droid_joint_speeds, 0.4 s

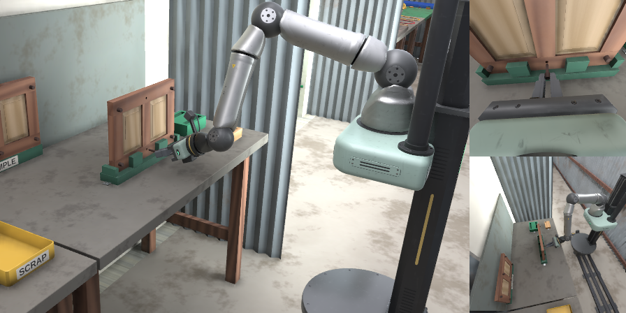R joints -11 69 25 102 -150 66 -28, 650 246 50, 91 -1 -42, 0 -100 0, 10. Torso joints 478. Base. Camera -182 1504 690, 39 -83 -39, -89 -44 6

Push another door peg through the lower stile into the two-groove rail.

[0.00, 0.01, -0.01, -0.07, 0.00, -0.06, -0.02, 1.00, 0.000, 0.000, 0.000, 0.000]
